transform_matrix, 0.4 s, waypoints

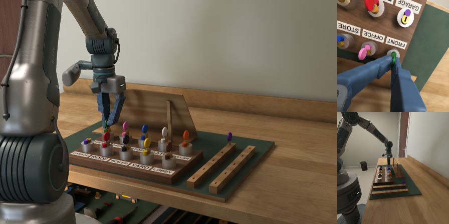R 424 353 81, -1 1 -100, -34 94 1, 4. Camera -228 -723 498, 61 74 -30, 76 -65 -5
matrix: -0.939 -0.345 -0.005 0.424 -0.345 0.939 0.012 0.353 0.001 0.013 -1.000 0.081; gripper: 0.004

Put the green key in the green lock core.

matrix: -0.939 -0.345 -0.010 0.424 -0.345 0.938 0.018 0.352 0.003 0.021 -1.000 0.077; gripper: 0.016
